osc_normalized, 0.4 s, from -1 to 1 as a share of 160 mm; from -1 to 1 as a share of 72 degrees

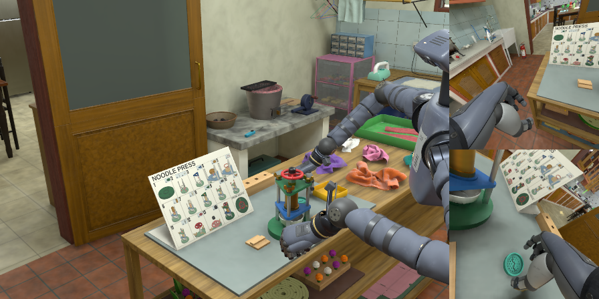R 503 -391 61, 0 0 -100, 97 23 0, 45, tips 15 6 125, 15 88 126, 6 44 74, -10 40 66, -21 39 60. L 441 300 234, 7 -42 -91, -99 -17 0, 15, tips 15 -26 124, 15 -68 125, 7 -43 74, -10 -40 66, -22 -39 59. Base. Camera 317 1412 978, 25 -89 -37, -97 -26 -3

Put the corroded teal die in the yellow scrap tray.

[-0.002, -0.003, -0.073, 0.000, 0.000, 0.000, 0.07, 0.000, 0.000, 0.000, 0.000, 0.000, 0.000, 0.000, 0.000, 0.000, 0.000, 0.000, 0.000, 0.000, 0.000, 0.000, 0.000, 0.000, 0.000, 0.000, 0.000, 0.000, 0.68, 0.000, 0.000, 0.000, 0.000, 0.000, 0.000, 0.000, 0.000, 0.000, 0.000, 0.000, 0.000, 0.000, 0.000, 0.000, 0.000, 0.000, 0.000]
